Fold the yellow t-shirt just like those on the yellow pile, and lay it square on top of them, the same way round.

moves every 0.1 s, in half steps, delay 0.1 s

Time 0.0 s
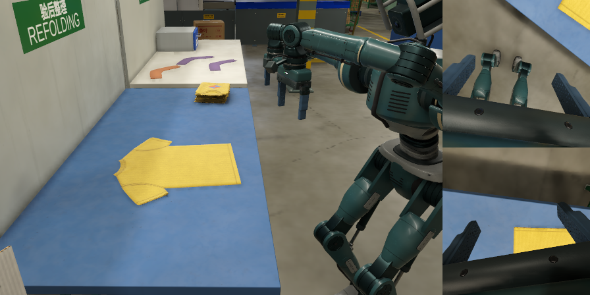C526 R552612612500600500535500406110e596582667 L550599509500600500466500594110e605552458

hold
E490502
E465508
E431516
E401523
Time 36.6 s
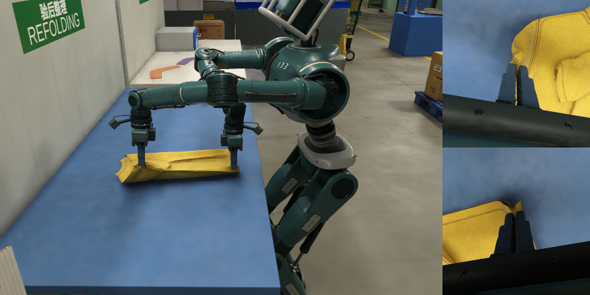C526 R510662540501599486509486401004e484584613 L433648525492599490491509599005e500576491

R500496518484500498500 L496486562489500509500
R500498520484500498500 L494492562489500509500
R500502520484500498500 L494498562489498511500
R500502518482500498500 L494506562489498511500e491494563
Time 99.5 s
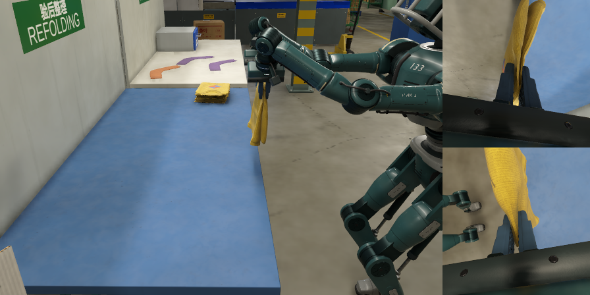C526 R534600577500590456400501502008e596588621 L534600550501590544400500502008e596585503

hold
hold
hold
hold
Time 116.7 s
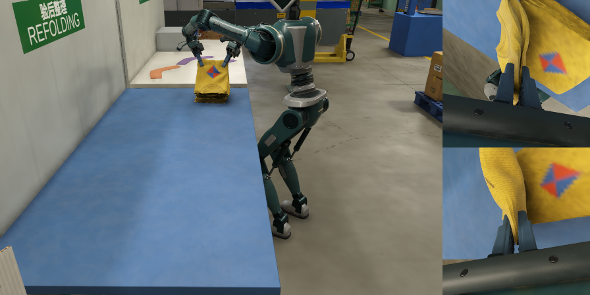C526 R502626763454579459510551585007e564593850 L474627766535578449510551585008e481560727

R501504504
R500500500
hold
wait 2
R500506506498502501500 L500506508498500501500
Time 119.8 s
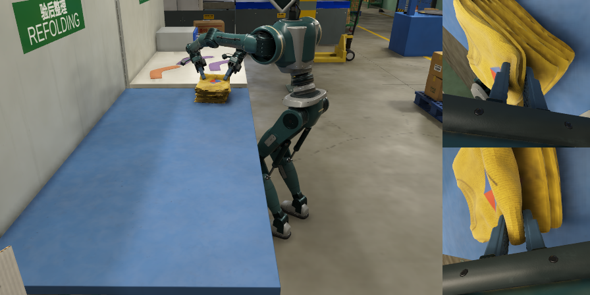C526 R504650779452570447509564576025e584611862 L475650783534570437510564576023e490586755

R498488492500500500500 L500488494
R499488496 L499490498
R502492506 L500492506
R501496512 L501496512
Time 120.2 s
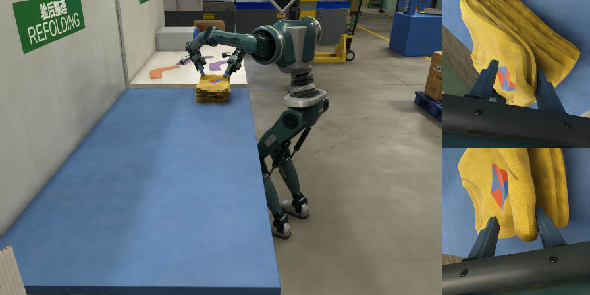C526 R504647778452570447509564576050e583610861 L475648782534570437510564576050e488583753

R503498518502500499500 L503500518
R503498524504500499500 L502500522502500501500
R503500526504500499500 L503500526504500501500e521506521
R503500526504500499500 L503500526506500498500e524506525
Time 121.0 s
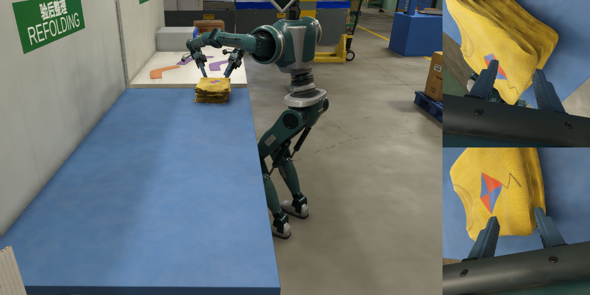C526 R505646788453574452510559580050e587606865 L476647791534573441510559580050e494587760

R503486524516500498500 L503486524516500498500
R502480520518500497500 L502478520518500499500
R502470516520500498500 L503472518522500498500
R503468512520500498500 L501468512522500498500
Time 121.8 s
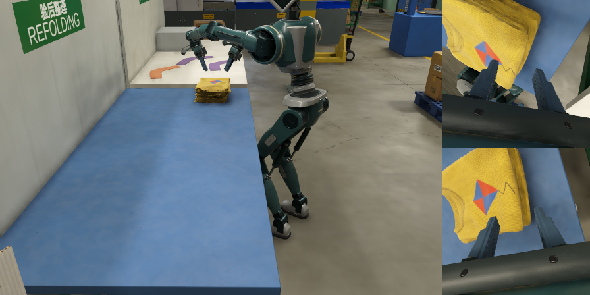C526 R506639795455584468511540591050e584596865 L477640798536584458511540591050e490577755

R502498499502500499540 L502498499500500500540e495506497
R510490499504500499540 L502490501504500501540
R519480501506500498540 L501482502509500502540
R523472502508500498540 L502472501511500503540
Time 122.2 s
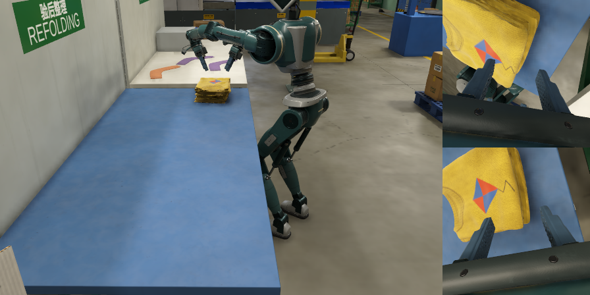C526 R508638795456584470511539592070e584595865 L477638798536584460511539592064e490577754

R525470501511500495535e499466502 L503470503513502503540
R530468502511498495500e498460501 L503468503515502502533
R534466501513498496500 L505466505515502502500
R538462504513498494500 L507462504516502504500
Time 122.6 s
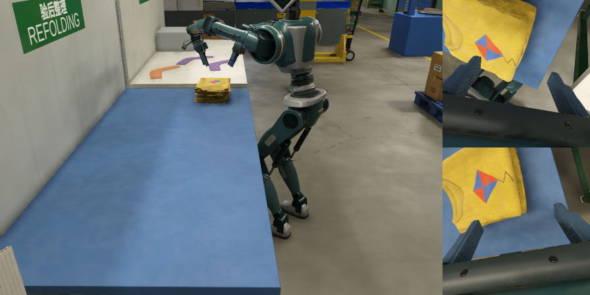C526 R514631795458588476512531594106e584589866 L478632799534589468512529595100e487570748

R538458504513500494500 L507456504518500503500e492454465
R540458503512500492500 L509454502518500503500
R542460503510498493500 L509454502516500504500
R545460504510498491500 L509456504514502506500
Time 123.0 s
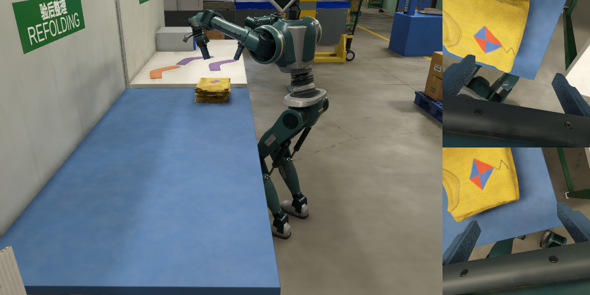C526 R521624796461591484512522597110e585580866 L480624799531592478512519597110e485562740

R545462504510498491500 L509456504514502506500
R540464503510500493500 L511458501514500504500
R537468504509500493500 L510462499511500503500
R535470505507498494500 L510466499511500503500
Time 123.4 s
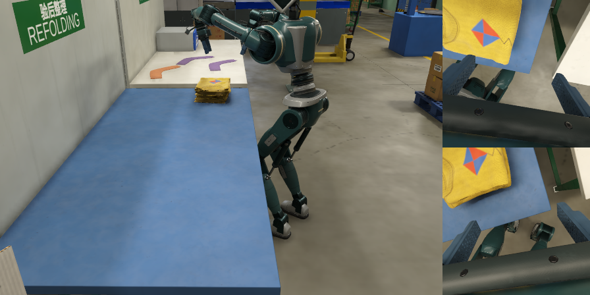C526 R531615797467594492513513598110e587573866 L482614800527596489512508599110e485555734

R533474505507498494500 L509468502509500504500
R530476504507500494500 L509470502509500504500
R526478503507500494500 L508474500507502502500
R515488502 L506484500504500501500
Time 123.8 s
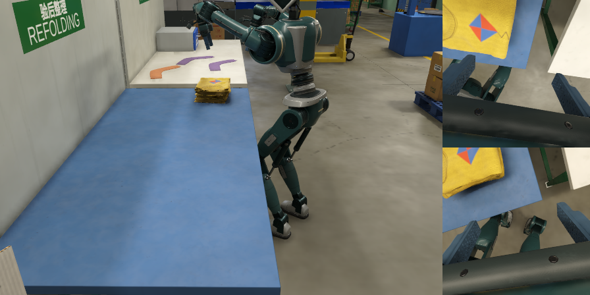C526 R538609798471596496512508599110e589568866 L484607800524597496512501599110e485551729

L502494499502500499500
hold
R500500500
hold
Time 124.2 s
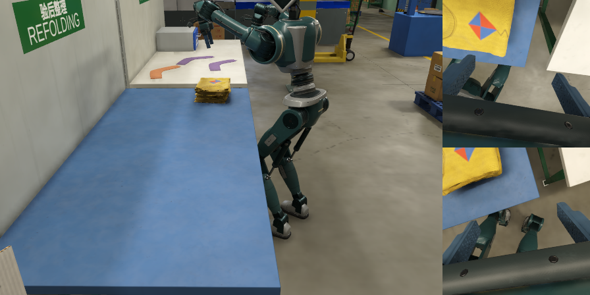C526 R539608798472596497512507599110e590566866 L484605800524597497512500599110e485550727

hold
hold
hold
hold
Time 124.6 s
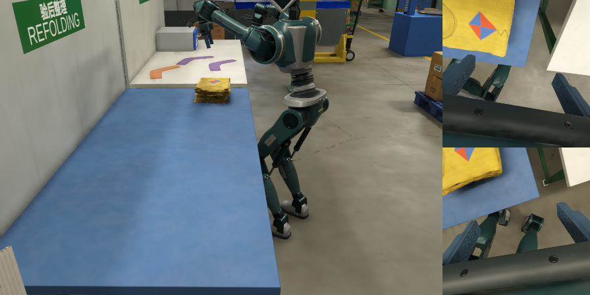C526 R539608798472596497512507599110e590566866 L484606800524597497512500599110e485551727

hold
hold
hold
hold
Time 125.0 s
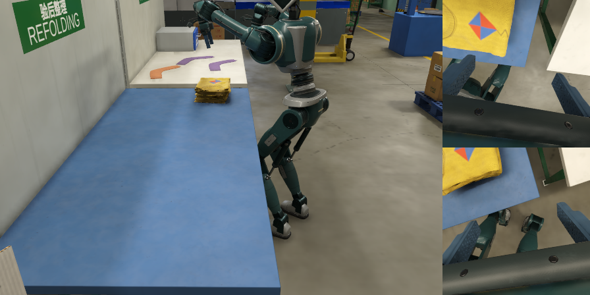C526 R539608798472596497512507599110e590566866 L484606800524597497512500599110e485551727

done
